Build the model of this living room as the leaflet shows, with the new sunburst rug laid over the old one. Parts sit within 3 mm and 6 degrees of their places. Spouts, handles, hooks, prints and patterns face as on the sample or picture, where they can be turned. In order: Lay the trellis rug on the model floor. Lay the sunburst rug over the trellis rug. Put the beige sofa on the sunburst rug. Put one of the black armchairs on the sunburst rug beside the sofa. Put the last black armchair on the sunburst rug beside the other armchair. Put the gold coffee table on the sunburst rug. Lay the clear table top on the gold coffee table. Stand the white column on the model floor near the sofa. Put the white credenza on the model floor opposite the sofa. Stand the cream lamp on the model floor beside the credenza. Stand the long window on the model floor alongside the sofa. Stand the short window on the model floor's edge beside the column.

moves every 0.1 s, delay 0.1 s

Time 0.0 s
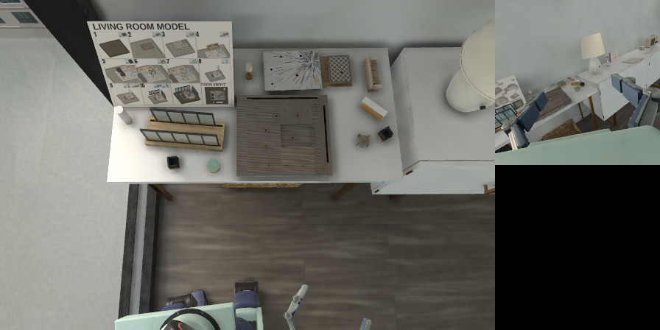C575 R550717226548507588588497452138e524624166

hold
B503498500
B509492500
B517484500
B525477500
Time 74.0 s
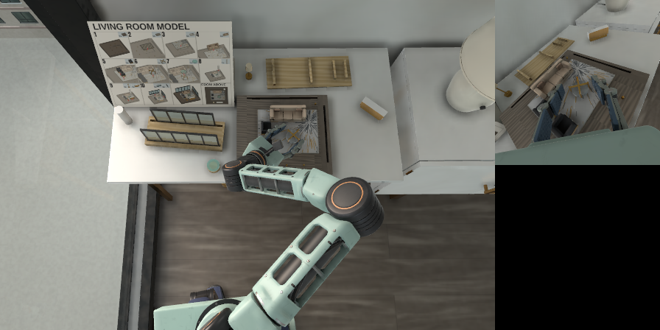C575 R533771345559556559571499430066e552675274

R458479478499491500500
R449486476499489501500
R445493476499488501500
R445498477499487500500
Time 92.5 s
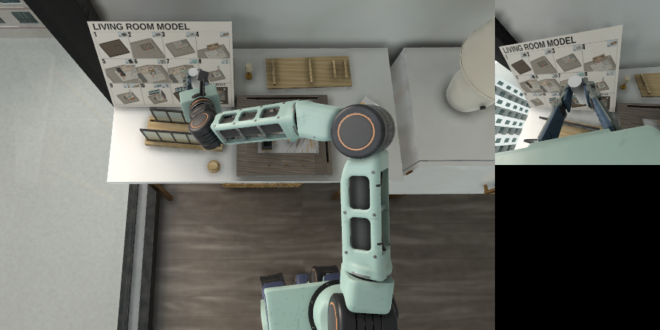C575 R467733379479556580597500525025e555648304

B502462499
B502464499
B502465500
B502466500
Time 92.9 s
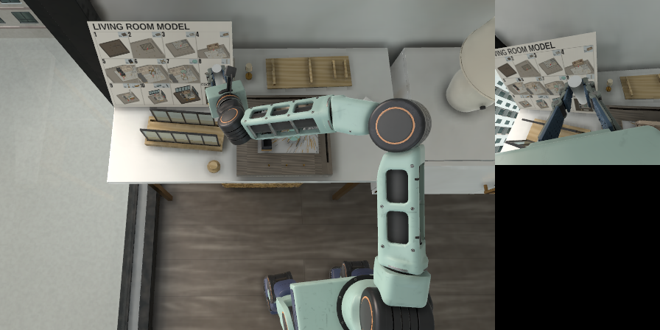C575 R483733381479556580597500525025e571648306

B502468500
B502470499
B501473499
B501475500
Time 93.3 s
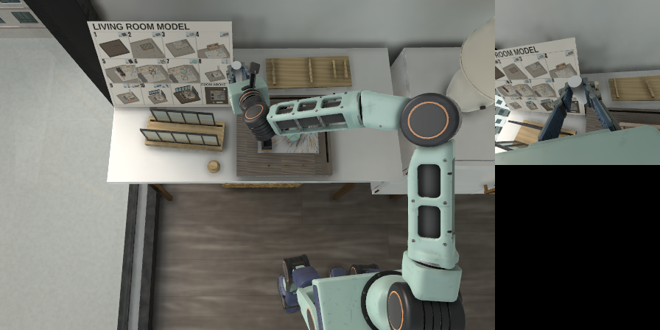C575 R495733383480556580597500524025e581648308

B501477500
B501480500
B501483500
B501486500
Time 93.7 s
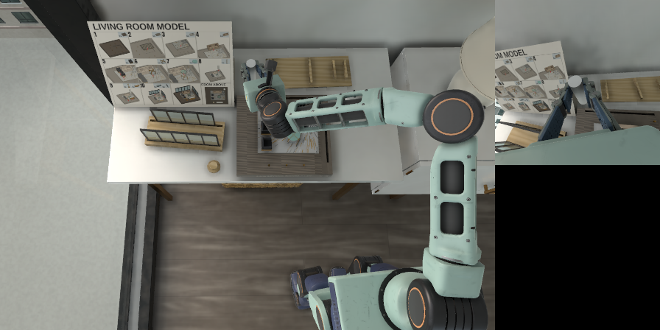C575 R505733385480556580597500524025e591648310

B501488500
B501491500
B500494499
hold
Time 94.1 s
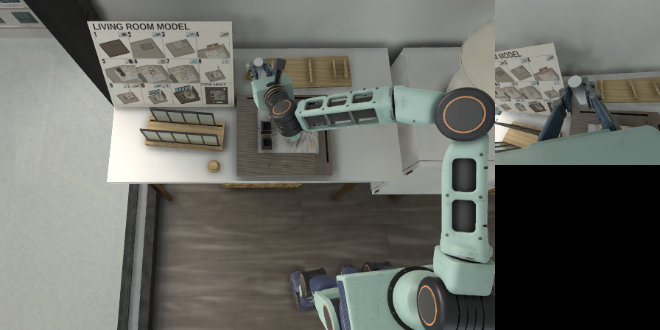C575 R510733386480556580597500524025e597648311

hold
hold
hold
hold
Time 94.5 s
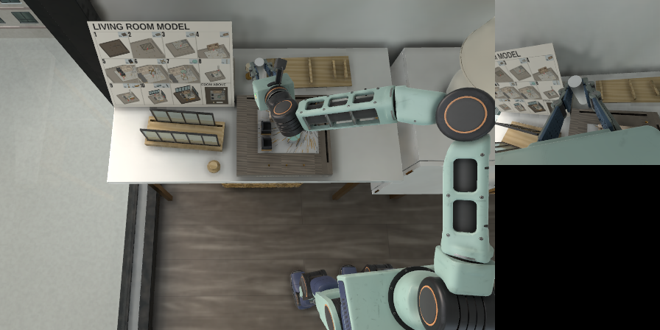C575 R510733386480556580597500524025e597648311

R508492499500501500500
R518486497500503500500
R536491494500505500500
R551503493500507500500
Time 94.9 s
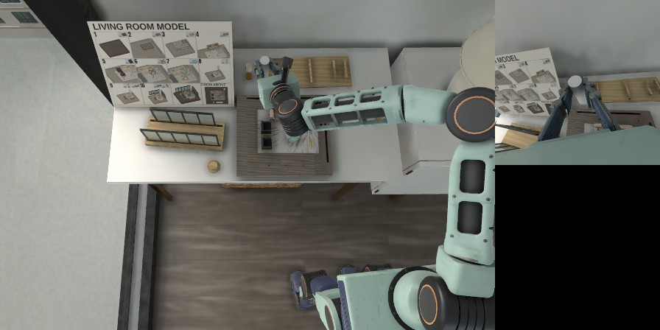C575 R518729384483556581598500520025e602644308

R558514493500509500500
R558522492500509499500
R553529492500509499500
R550535493500508500500e523520505
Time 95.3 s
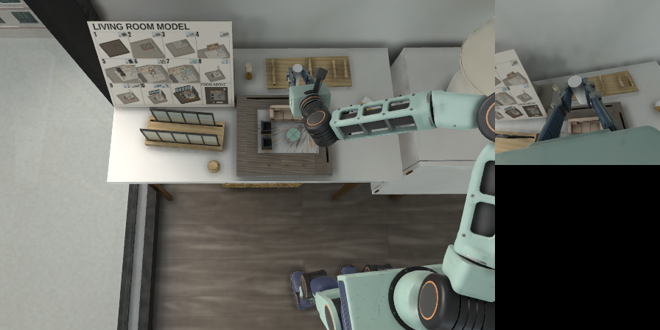C575 R543738381493556583600500508025e614644307

R544541494500507500500
R536544496500506500500
R522539497
R511531499499502499500
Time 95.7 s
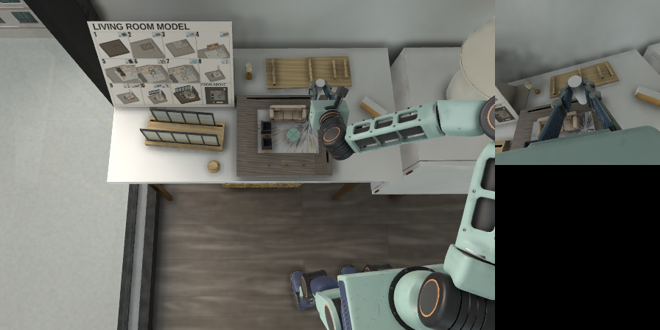C575 R557754379500556583600500500025e620653310

R504516499
R500505499
hold
hold
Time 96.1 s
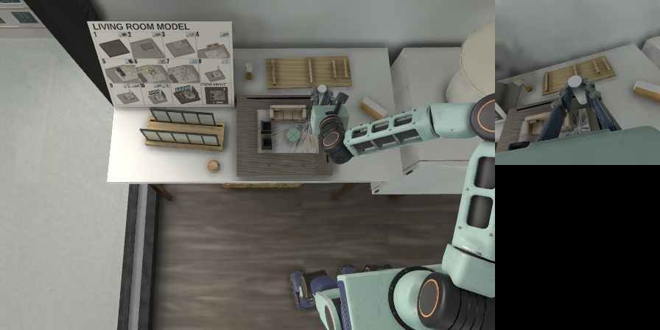C575 R559760378501556583600499499025e620659312

hold
hold
hold
R500499501
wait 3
R499504500501500501500
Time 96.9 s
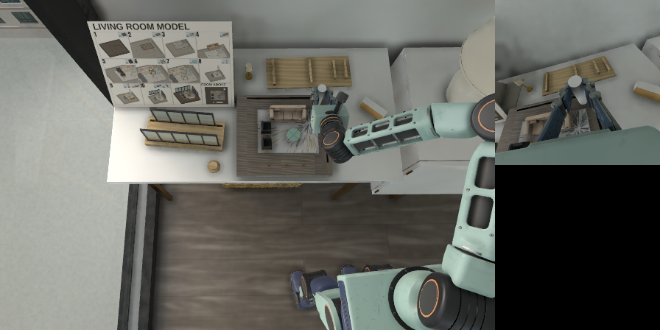C575 R559760379501556583600499499025e620659312

R499508500
R500509500
R500507500
R500506500
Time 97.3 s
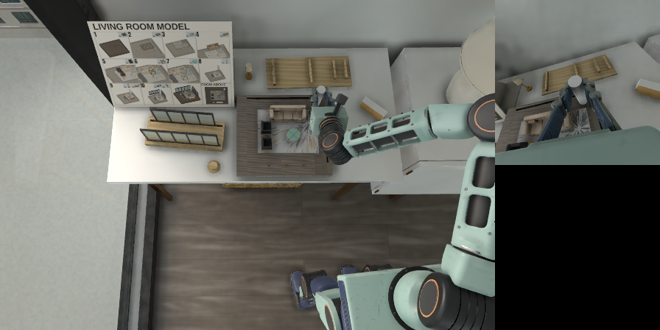C575 R559763379501556583600500499025e620662312

R500505500
R500503500
hold
hold
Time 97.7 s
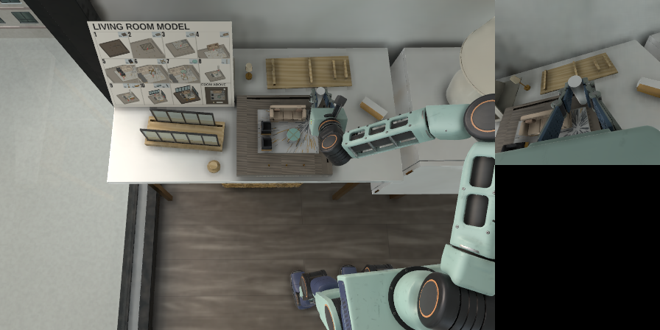C575 R559765379501556583600500499025e620663313

R500500499500500500518
hold
R500500500
hold
hold
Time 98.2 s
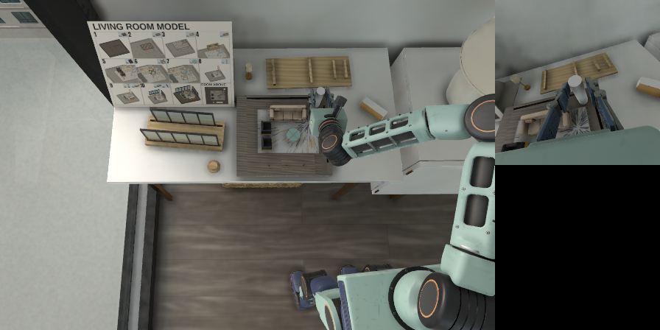C575 R559765378501556583600500499043e620663313

hold
R500498499
R500494497
R500489494
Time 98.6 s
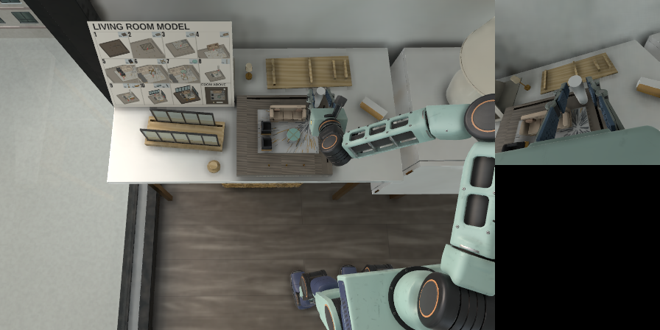C575 R559763378500556583600500499043e620662313

R500485492
R500482490
R500480489
R501480489
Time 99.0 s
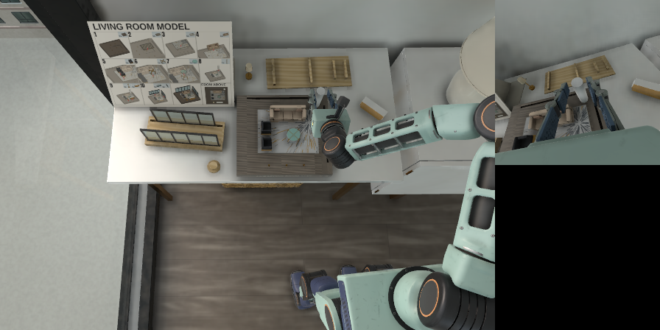C575 R558757374500556583600500499043e621658311

R502482490
R504485492500502500504
R509488494500505500500
R513493495499507500520
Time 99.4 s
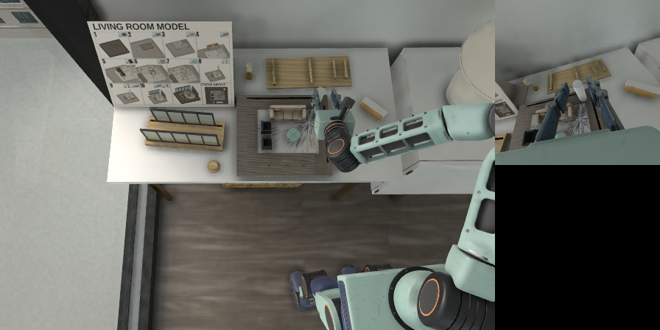C575 R561749370503556583600501496047e622650308

R518496496499508500500
R521499496499509499523
R524502497499511499500
R525505499499512500523
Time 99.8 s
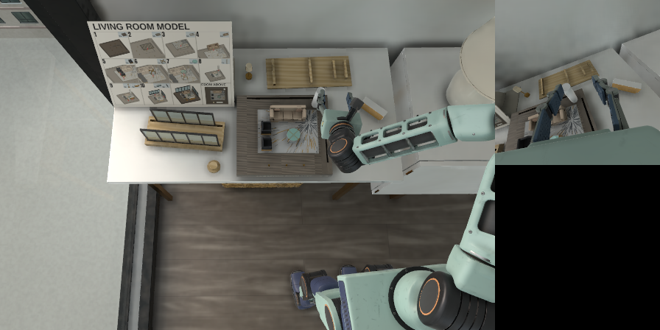C575 R568748368513557581599500485075e623648307

R527507500499513500500
R528509500499513500524
R528511501499513500500
R529512502499513500513
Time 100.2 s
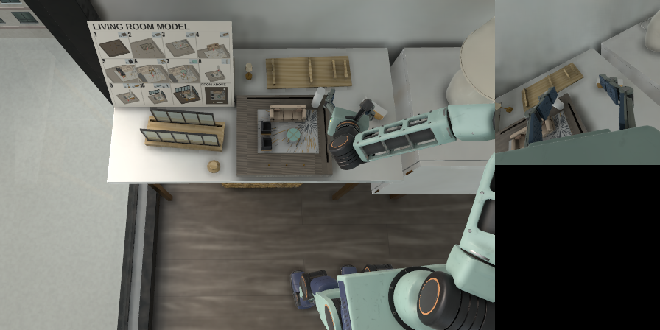C575 R580751368528558577594500466105e624650307

R529514502499513500500
R528516502500512500500e506517504
R527519503500512500500
R525521504499511500500
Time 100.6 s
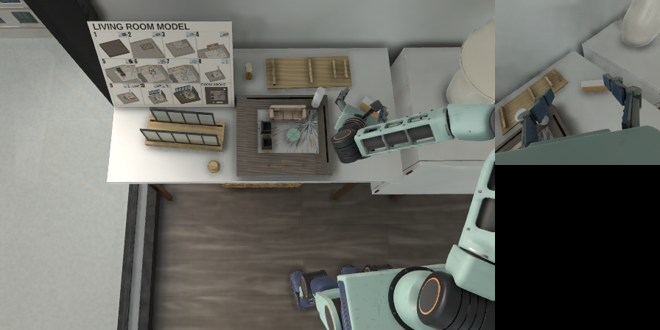C575 R594759369543559569585500447112e627658309

R522523504499509501500
R520525504499508501500
R517525505500506500500
R512523504500504500500
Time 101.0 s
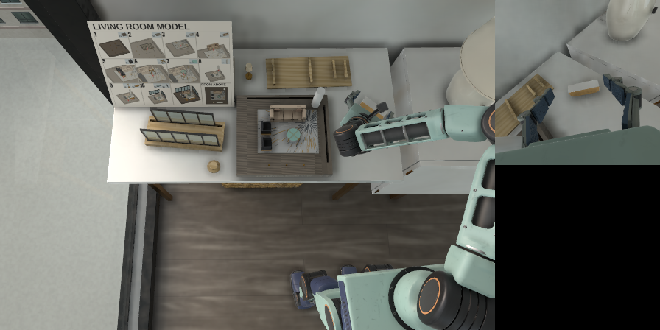C575 R602768371550560563578500438112e628664311

R507518503500502500500
R503511502
R501505501
hold
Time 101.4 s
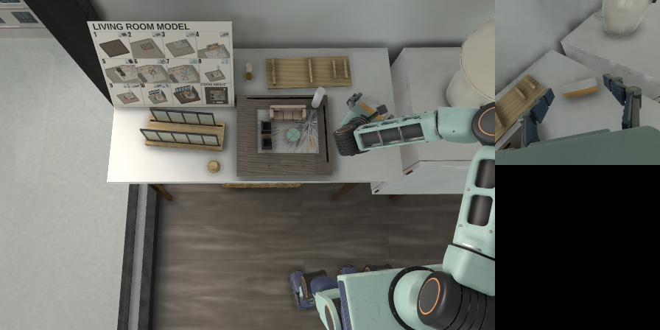C575 R605775372552560561576500436113e628670312

hold
R501502501
R501505502
R502508503
R503510504
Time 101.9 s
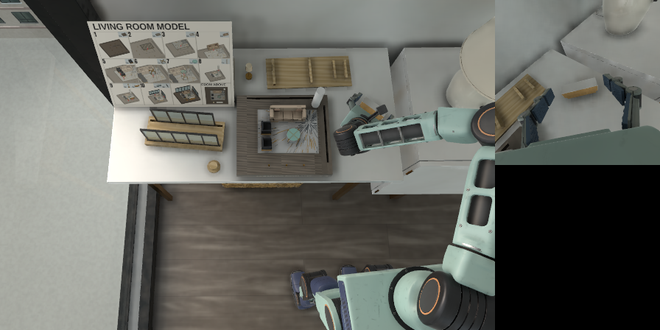C575 R605777373552560561576500436112e628672312

R504512504
R504512505
R504512504
R504511504499500501481
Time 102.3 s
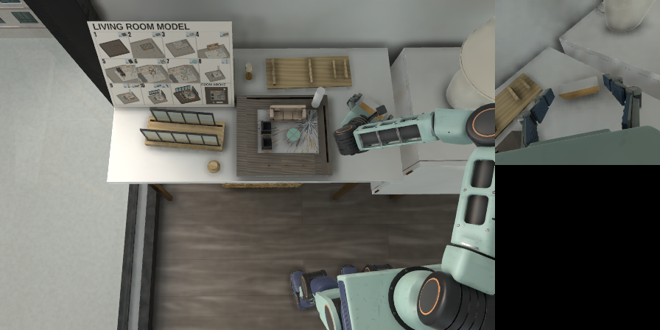C575 R607782375552560561576500436112e627676313

R502507503
R501502501500500500500
hold
R500500500500500500485
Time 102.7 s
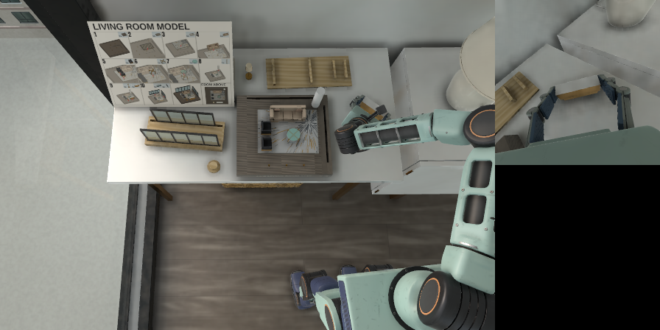C575 R608784375552560561576500435093e627677313

hold
hold
hold
R500499500
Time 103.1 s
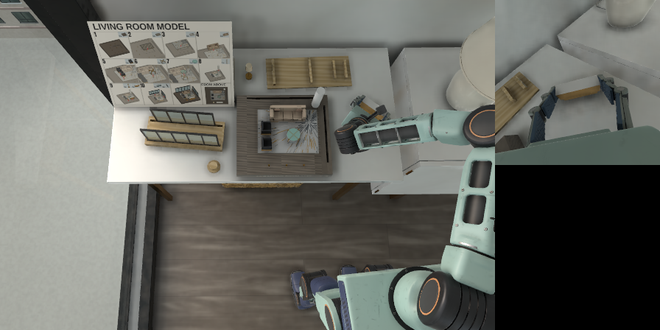C575 R608784375552560561576500435089e627677313

R500490500
R498479499
R491470493500498500500
R482466486500495500500e502475495
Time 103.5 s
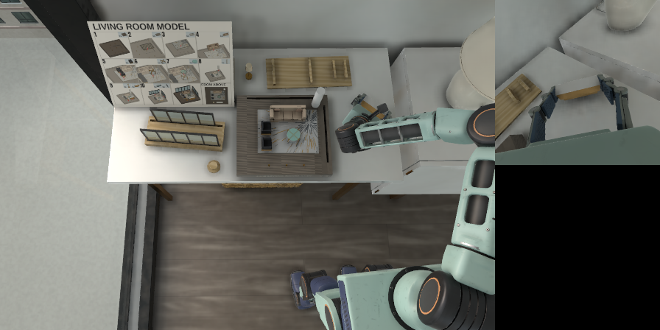C575 R608780375551560561576500436089e628673312

R470468477500491499500e498477496
R460475470500488499500
R454482467501487500500
R453488466500487500500
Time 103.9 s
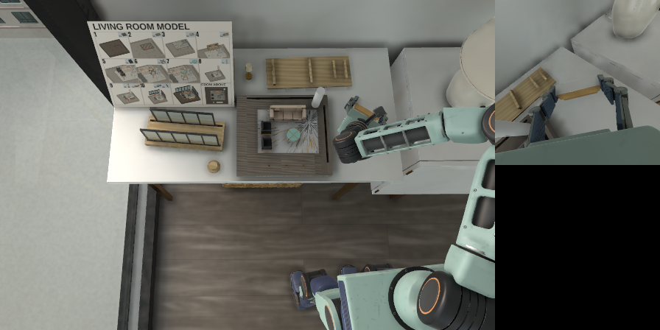C575 R593766364542560568585500448089e626662311

R452492465500486500500
R453495465500486500500
R452498464500486500500
R452501464500486500500
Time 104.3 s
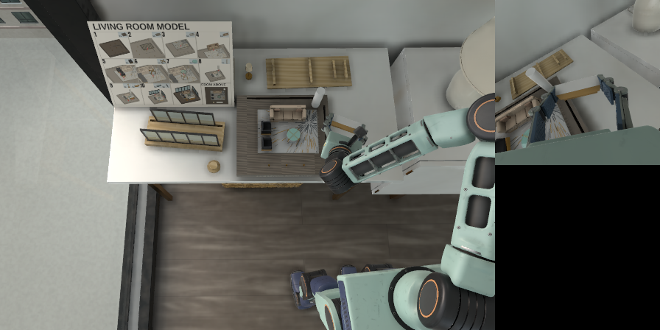C575 R574762351528560575594500465089e618661313

R452504464500486500500
R452506465500486500500
R454510467500487500500e464521506
R458514469500488500500e464524504
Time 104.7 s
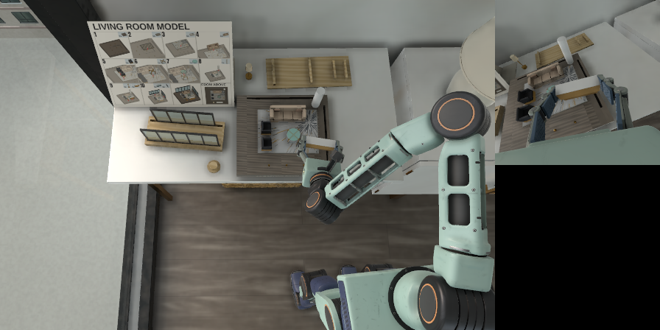C575 R553764335512560579599500485089e602665316

R470517478500491500500
R482518486500494500500
R492512494
hold
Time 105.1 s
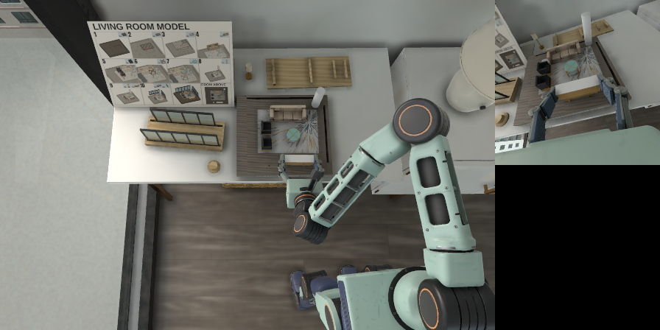C575 R540771325502559580600499498089e589675317

R501500500499500500500
hold
hold
R500504500
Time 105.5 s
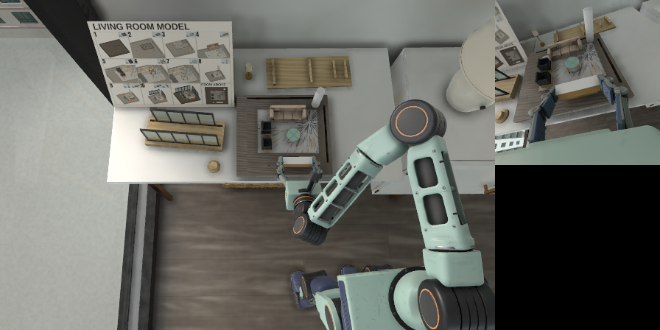C575 R539772325501560580600500499089e589676317

R500508500
R500509500499500500500
R500507501
R500505501
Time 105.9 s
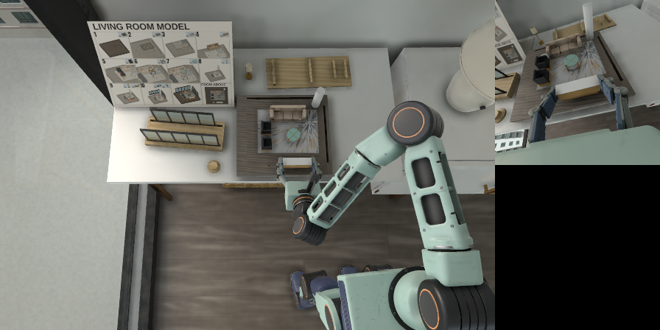C575 R539774325501560580600500499089e588677317

R500504500
R500503500
R500501500
hold
